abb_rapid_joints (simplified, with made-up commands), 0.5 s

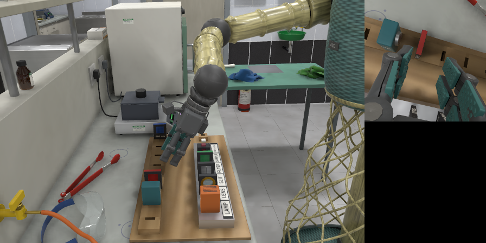R joints 81 -1 87 80 53 85 90, 797 280 139, 47 -5 -88, -10 -99 0, 47. Torso joints 844. Camera 834 1053 580, -8 -91 -41, -99 10 -3
MoveAbsJ [80.8,-1.2,86.8,79.7,53.3,85.0,89.8], v10, fine, tool0;
g_MoveTo 47.4;
Set_torso [844.3];

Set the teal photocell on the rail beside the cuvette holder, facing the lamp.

MoveAbsJ [79.3,-12.5,91.5,54.2,63.2,82.5,74.1], v300, fine, tool0;
